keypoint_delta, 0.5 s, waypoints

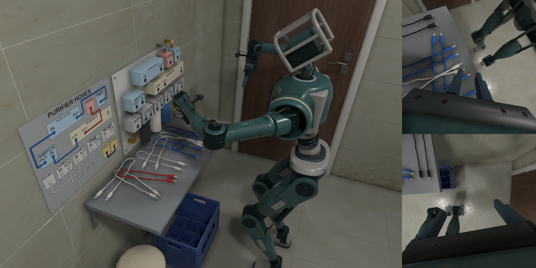R 267 715 1635, -17 99 5, 24 -1 97, 110. L 6 786 1229, 42 87 25, 51 1 -86, 28. Base. Camera 1763, 1 56 83, 100 -1 0

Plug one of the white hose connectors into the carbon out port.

R500500500 L479526579506489424561489438 B500500500
